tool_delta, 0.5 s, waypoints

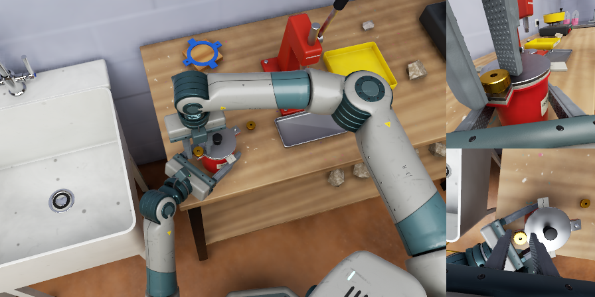R -57 930 452, 0 100 0, 96 0 29, 37. L 5 1013 504, 61 25 75, 78 0 -63, 89. Base. Camera 1055, 1 90 44, 100 -1 0

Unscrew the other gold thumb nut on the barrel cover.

R499500500500500643500 L500500500499500500490 B500501500
